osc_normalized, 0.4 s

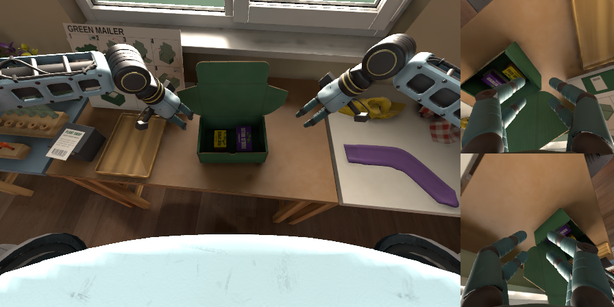R 475 -229 978, 15 31 -94, -69 71 13, 30, tips 19 -23 131, 19 23 131, -19 23 131, -19 -22 131. L 481 155 956, 23 -19 -96, 54 84 -4, 36, tips 18 25 131, 19 -26 132, -19 -27 132, -19 27 131. Base. Head 0 62. Camera 118 -1 1413, 47 0 -88, 0 -100 0

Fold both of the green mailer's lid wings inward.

[0.243, 0.104, 0.084, -0.023, -0.117, 0.427, 0.47, 0.000, 0.000, 0.000, 0.000, 0.000, 0.000, 0.000, 0.000, 0.000, 0.000, 0.000, 0.000, 0.136, 0.147, 0.106, -0.216, -0.167, -0.381, 0.60, 0.000, -0.023, -0.002, 0.000, 0.036, -0.009, 0.000, 0.036, -0.009, 0.000, -0.033, -0.009, 0.000, 0.000, 0.000, 0.000, 0.000]
